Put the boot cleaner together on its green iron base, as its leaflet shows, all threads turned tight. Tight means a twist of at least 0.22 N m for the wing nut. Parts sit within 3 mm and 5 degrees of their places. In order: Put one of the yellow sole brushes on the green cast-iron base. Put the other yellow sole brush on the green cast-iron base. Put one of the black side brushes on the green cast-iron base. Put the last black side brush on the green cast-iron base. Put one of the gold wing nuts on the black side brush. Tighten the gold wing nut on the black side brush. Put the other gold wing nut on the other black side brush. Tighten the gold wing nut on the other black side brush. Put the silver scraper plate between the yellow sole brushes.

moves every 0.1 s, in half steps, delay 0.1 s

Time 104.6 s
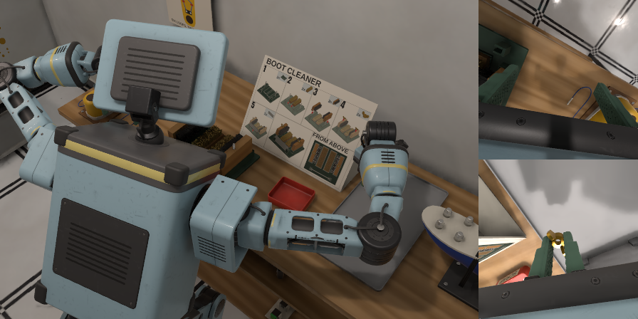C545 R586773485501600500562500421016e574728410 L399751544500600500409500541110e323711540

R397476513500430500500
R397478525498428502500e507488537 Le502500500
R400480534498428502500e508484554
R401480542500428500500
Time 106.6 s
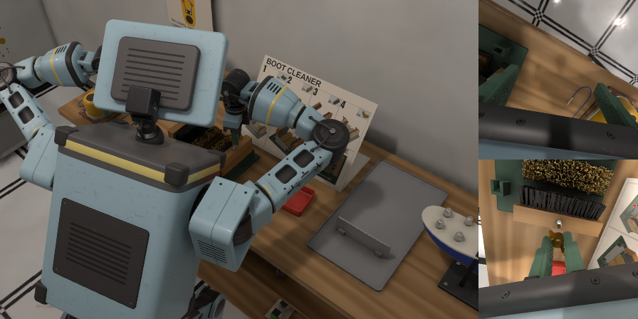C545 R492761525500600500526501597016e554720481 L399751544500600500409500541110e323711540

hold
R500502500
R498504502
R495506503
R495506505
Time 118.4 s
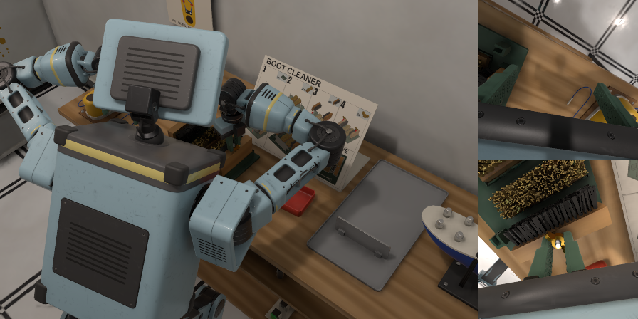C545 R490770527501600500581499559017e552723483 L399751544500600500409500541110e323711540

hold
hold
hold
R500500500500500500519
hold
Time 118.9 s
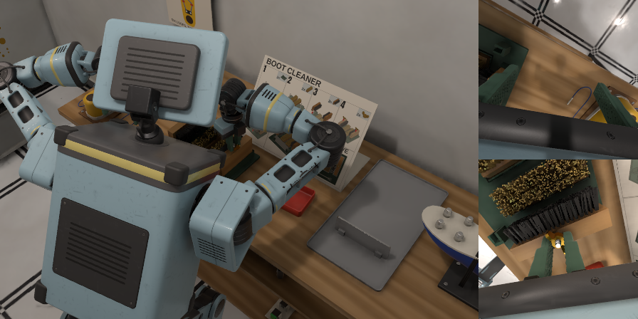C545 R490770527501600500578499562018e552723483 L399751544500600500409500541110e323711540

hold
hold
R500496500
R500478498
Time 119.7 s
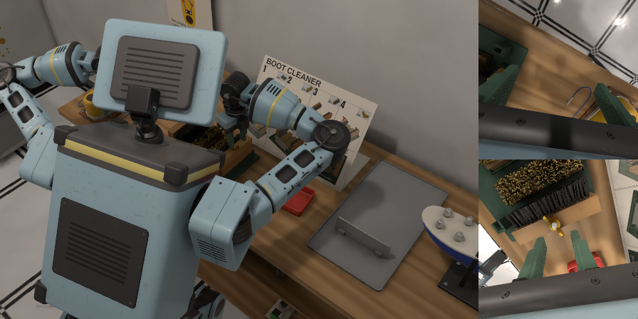C545 R494761523500600500578499563036e554720481 L399751545500600500409500541110e323711540

R578488437500494500500
R580500435e552502407
R580506435498494498500
R578510435500494498500
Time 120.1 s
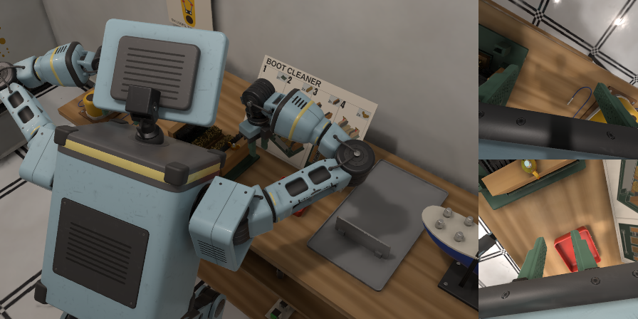C545 R511758509500600501575499566036e566719462 L399751544500600500409500541110e323711540

R578514437500494500500
R578514437
R578514437498496500500
R580514435498494500500
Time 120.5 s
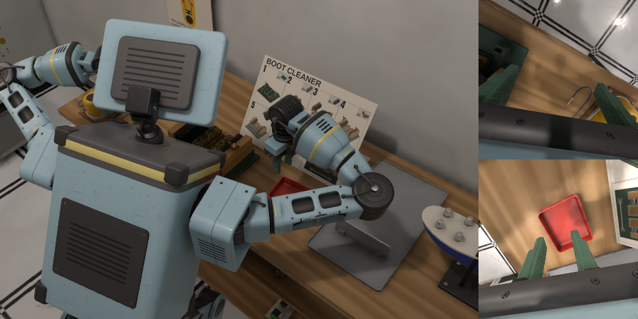C545 R529761495500600501572499569036e574723438 L399751544500600500409500541110e323711540

R580514435500494500500
R578514437500494498500
R578514437500494498500
R578514437498496500500
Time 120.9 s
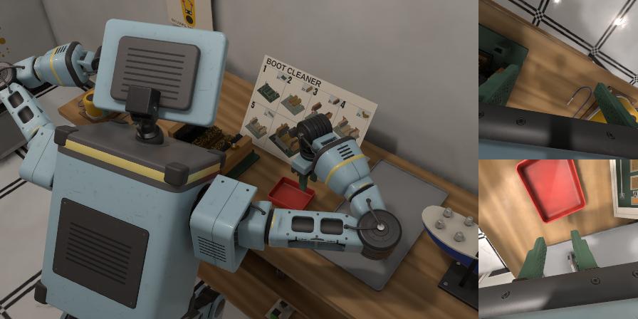C545 R546764480500600501569499573036e574726413 L399751544500600500409500541110e323711540

R578514437498496500500
R580514437500494498500
R578514439500494498500e468502427
R571514442500496500500e470504441
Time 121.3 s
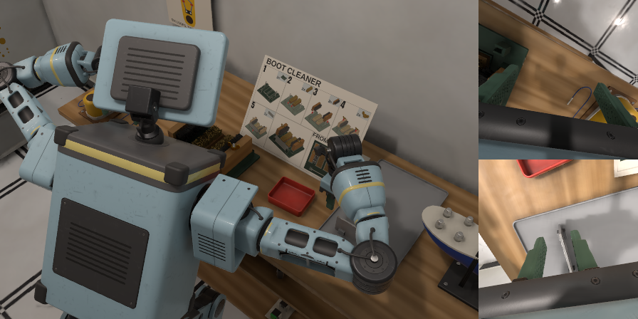C545 R564768466500600501566500575036e568726392 L399751544500600500409500541110e323711540

R564510449500496500500e474502456
R546508462
R526506477
R511502492
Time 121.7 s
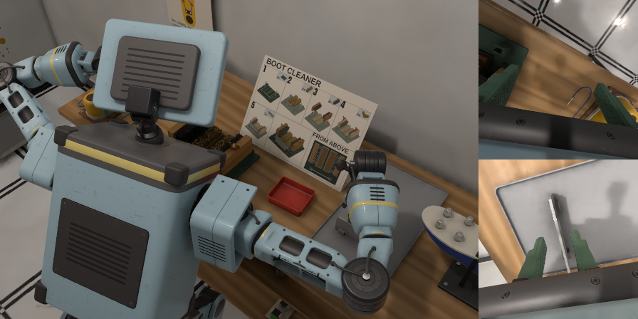C545 R576770456499600501564500577036e562727381 L399751544500600500409500541110e323711540

hold
hold
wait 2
R507520493498500500492
R516542486
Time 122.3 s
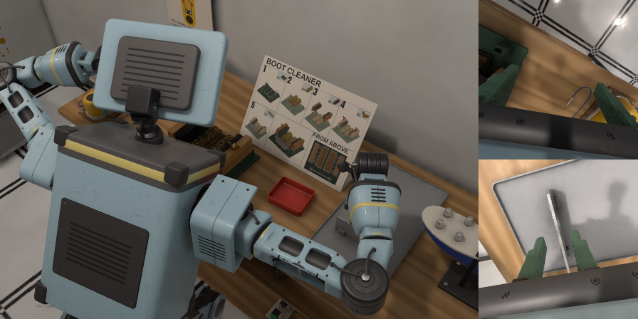C545 R576770455500600501564500577036e561727380 L399751544500600500409500541110e323711540

R519556483
R518560485
R512548488
R507532493
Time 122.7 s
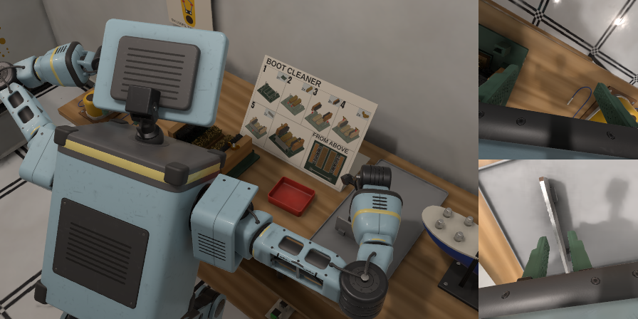C545 R580781452500600500564500577028e560726378 L399751544500600500409500541110e323711540

R505514497
Re499510496
R500500500
hold
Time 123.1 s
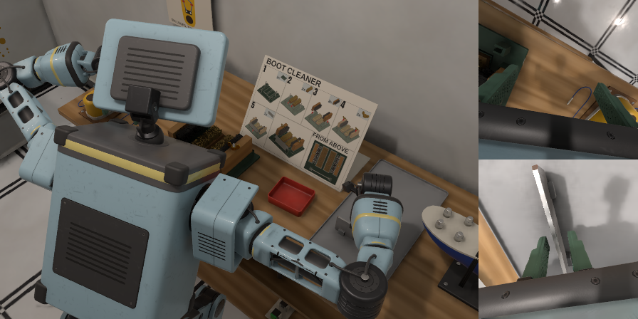C545 R581786450500600500564500577028e559727377 L399751544500600500409500541110e323711540

R498500500500500500472
hold
R500500500
hold
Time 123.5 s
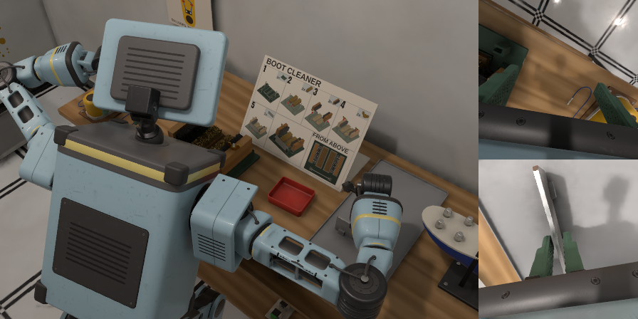C545 R581786451500600500564500577008e559727377 L399751544500600500409500541110e323711540

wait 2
R500496500
R502476500
R500450500
R493422505
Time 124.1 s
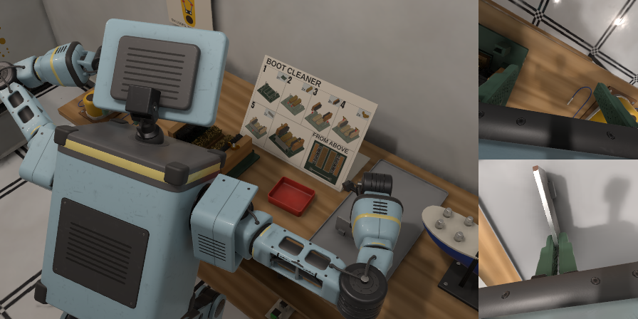C545 R581784451500600500564500577005e559727377 L399751544500600500409500541110e323711540

R486406516
R469410534
R451428547
R437446559
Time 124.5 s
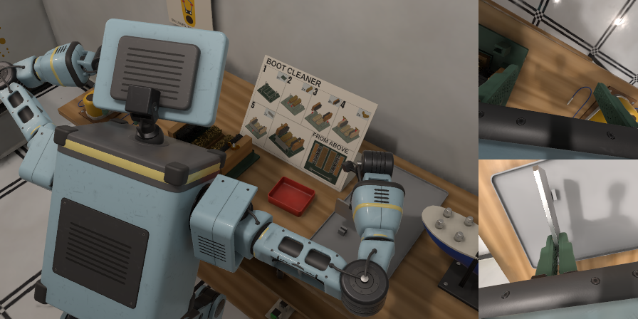C545 R578766454500600500564500577005e562726381 L399751544500600500409500541110e323711540

R430460566
R425474568500498500500
R421484567
R420492565
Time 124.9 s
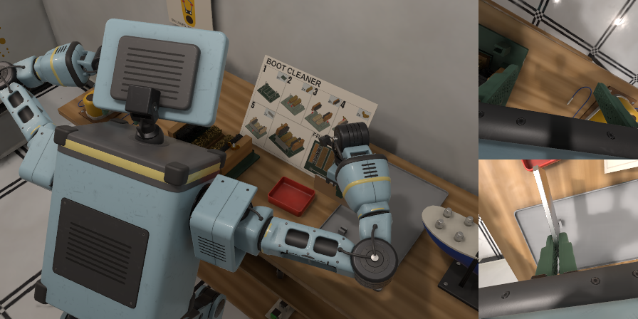C545 R563757469501600500564500577005e569725396 L399751544500600500409500541110e323711540

R416496562e521492590 Le500502500
R414498560
R415496558
R413498556
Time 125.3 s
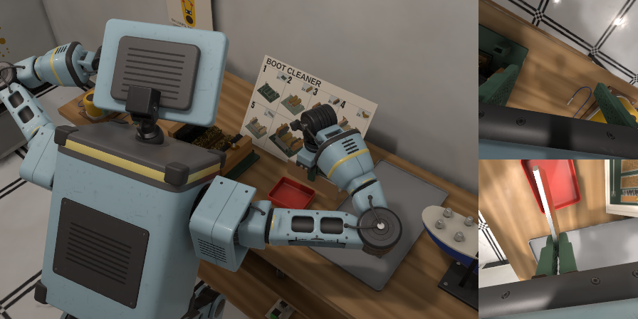C545 R544756483501600500564500577005e574724417 L399751544500600500409500541110e323711540

R411498554
R410498551e488484605
R408498549500500502500e481482604
R406496547e472484605
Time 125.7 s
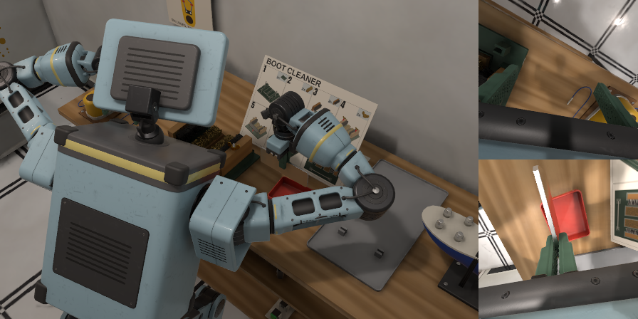C545 R525756495501600500564500577005e574722440 L399751545500600500409500541110e323711540

R407498543e465486602
R405498541e457484599
R403498538
R402496536
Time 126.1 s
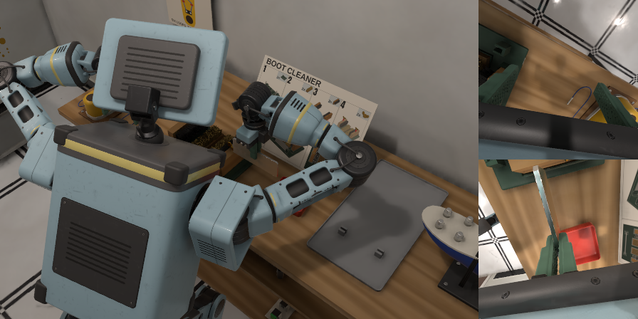C545 R504756505501600499564500577005e565719464 L399751544500600500409500541110e323711540

R402496532
R401498530
R401500528
R399500526e420482565
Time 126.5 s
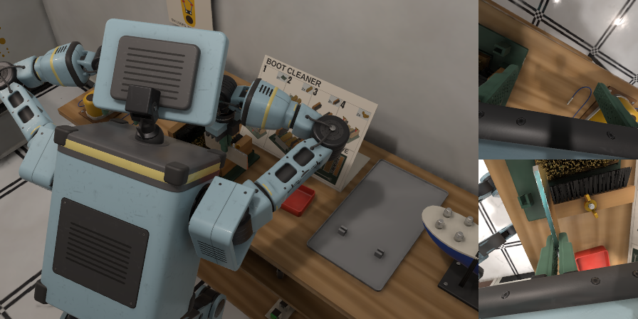C545 R482756513501600500564500577005e551716484 L399751544500600500409500541110e323711540

R400504522
R404520518
R413536517500498502500
R433552512
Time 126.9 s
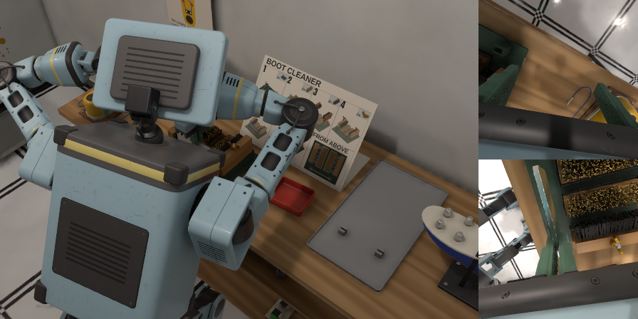C545 R460758518501600500564499577005e532714498 L399751544500600500409500541110e323711540

R461558506
R484546502
R496524501
R500508500
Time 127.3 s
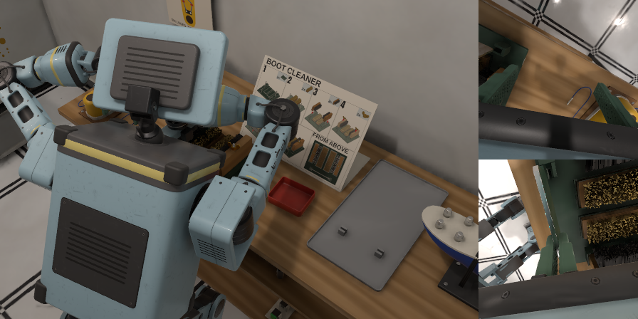C545 R450770520501600500563500577005e524720503 L399751544500600500409500541110e323711540

hold
hold
R503508505500502500500
R503520508
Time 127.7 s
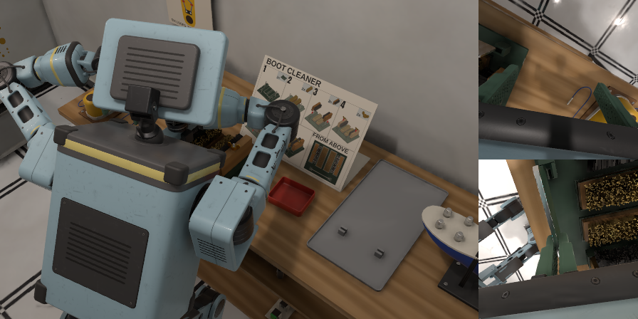C545 R449771520500600500563500578005e524721503 L399751544500600500409500541110e323711540

R501528506
R500530502
R500528500502502500500
R502526500
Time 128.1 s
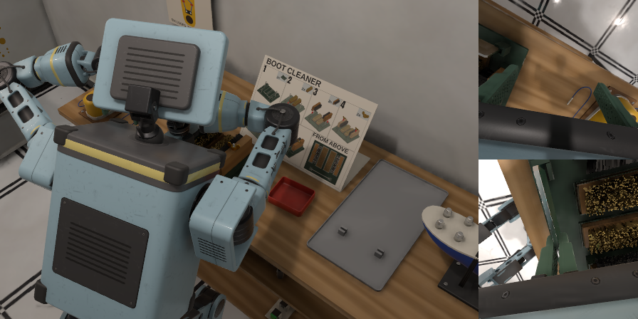C545 R450777521500600500564500577005e524724503 L399751544500600500409500541110e323711540

R500522500
R500516502
R500508502500500500500
hold
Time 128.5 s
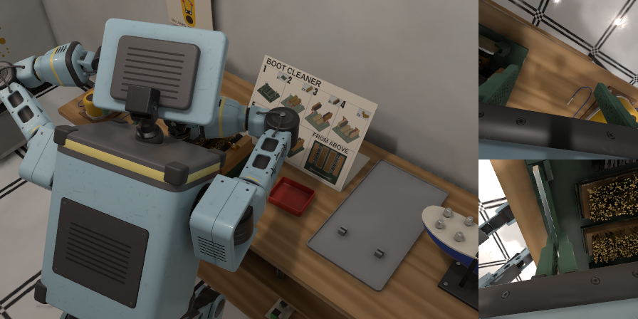C545 R450783521500600500564500577005e524727503 L399751544500600500409500541110e323711540

hold
hold
R502500500
R502502500
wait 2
R500498500
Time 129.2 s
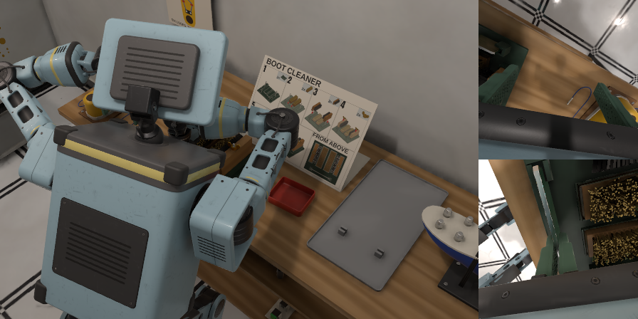C545 R450784521500600500564500577005e524728503 L399751544500600500409500541110e323711540

hold
hold
hold
R500500500500500500533
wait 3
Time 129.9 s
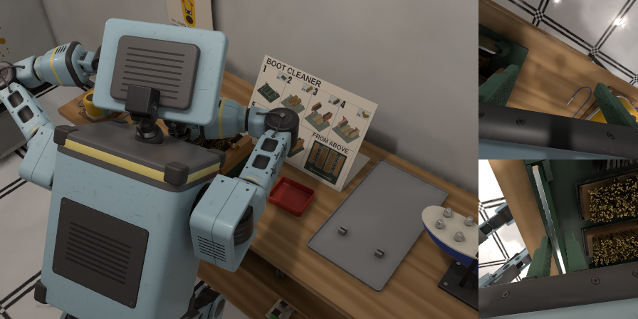C545 R450784521500600500564500577027e524728503 L399751544500600500409500541110e323711540

hold
hold
R500494500
R500476500
R502452500
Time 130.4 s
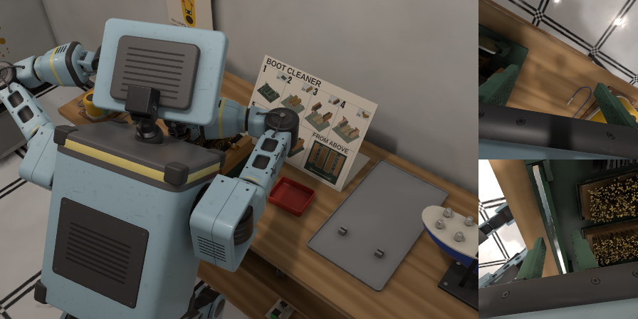C545 R450783521500600500564500577038e524727503 L399751544500600500409500541110e323711540

R502428500
R500414498
R498408498
R500406500
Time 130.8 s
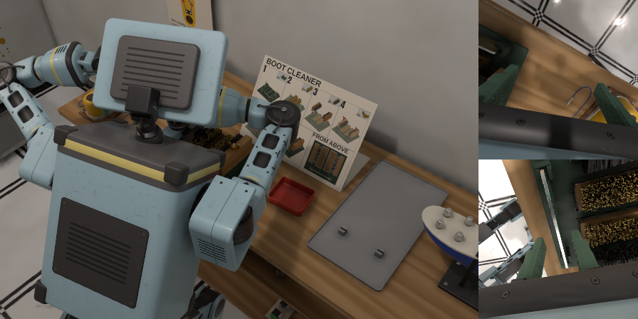C545 R450768521500600500564500577038e524720503 L399751544500600500409500541110e323711540

R500410500
R500428498e492438489
Re502456488
R500498500
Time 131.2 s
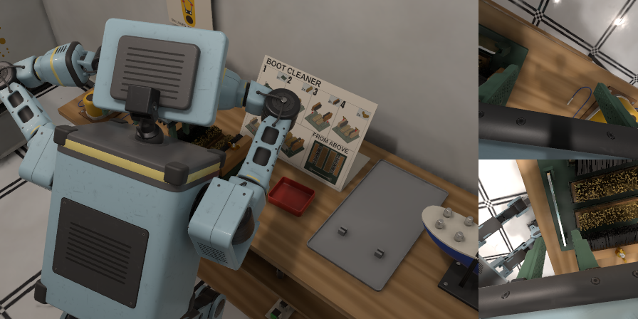C545 R450749521500600500564500577038e523707501 L399751544500600500409500541110e323711540

R500506502e500494498
hold
hold
hold
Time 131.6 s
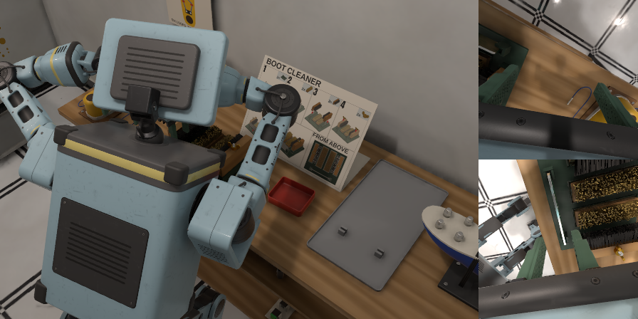C545 R450749521500600500564500577038e523705500 L399751544500600500409500541110e323711540

hold
hold
hold
hold
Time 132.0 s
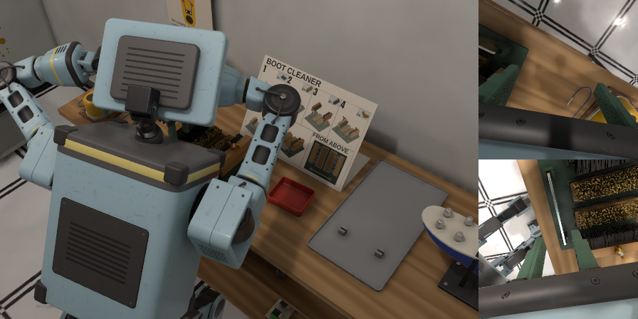C545 R450749521500600500564500576038e523705500 L399751544500600500409500541110e323711540

hold
hold
hold
hold
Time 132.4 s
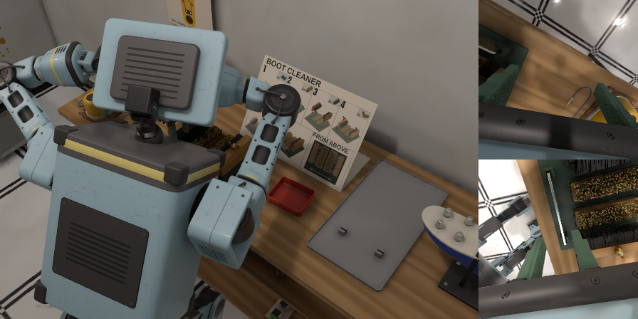C545 R450749521500600500564500576038e523705500 L399751544500600500409500541110e323711540

done
